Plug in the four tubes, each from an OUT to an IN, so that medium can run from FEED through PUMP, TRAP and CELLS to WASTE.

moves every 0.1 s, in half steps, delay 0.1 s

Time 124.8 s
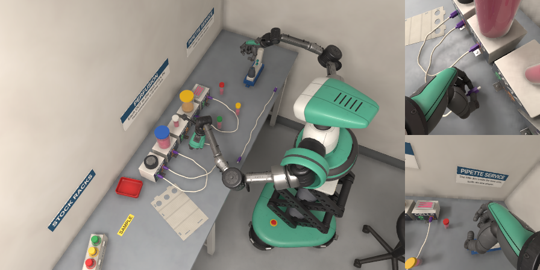C556 R555830597469593478441500581016t517525606i517569607m506543574r490540566l478539560e663819583 L482887499504586550542453577003t518466607i518442608m506455563r490457556l478459551e528841418

L491500503
L479500508
L471502512
L469502514
L471502512500500500500
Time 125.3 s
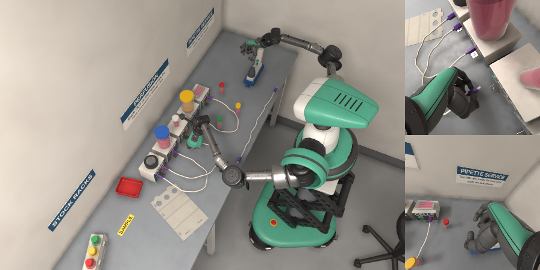C556 R555830597469593478441500581016t517525606i517569607m506543574r490540566l478539560e663819583 L478887500504586550542453577003t518466607i518442608m506455563r490457556l478459551e528841422

L476500510
L486498504500500500500
hold
hold
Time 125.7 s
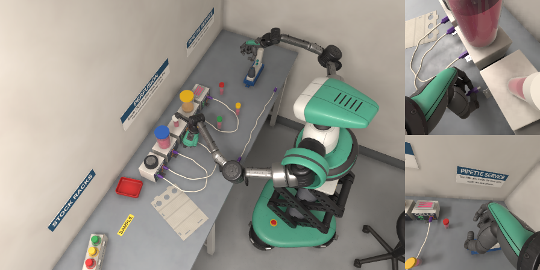C556 R555830597469593478441500581016t517525606i517569607m506543574r490540566l478539560e663819583 L474888502505586550542453577003t518466607i518442608m506455563r490457556l478459551e528839426

hold
L493500504499498502500
L485498508501496502500
L484498510501496502500
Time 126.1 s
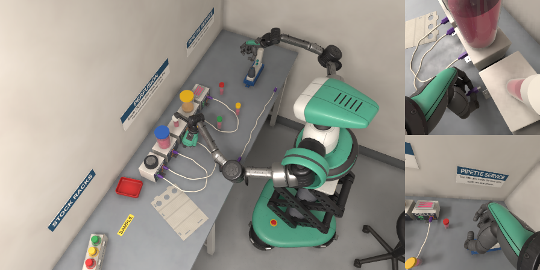C556 R555830597469593478441500581016t517525606i517569607m506543574r490540566l478539560e663819583 L472888503503586550542453578003t518466607i518442608m506455563r490457556l478459551e529839427

L488498507
L490498505
L493498504
L495500503505500497500
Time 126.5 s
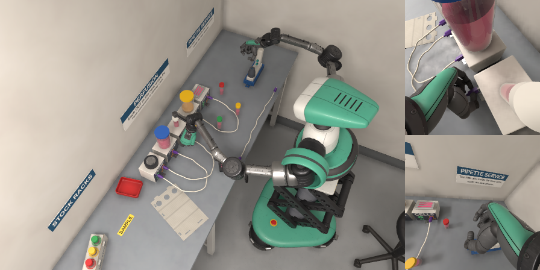C556 R555830597469593478441500581016t517525606i517569607m506543574r490540566l478539560e663819583 L470888504502586551541453578003t518466607i518442608m506455563r490457556l478459551e529838430

L496500501507500496500
L496498501500500500500t500495497i502506496
L495498503490500505500t501492496i502509495m500500501
L496498505495500503500t502484491i503515490m500500502r500500501l500500501
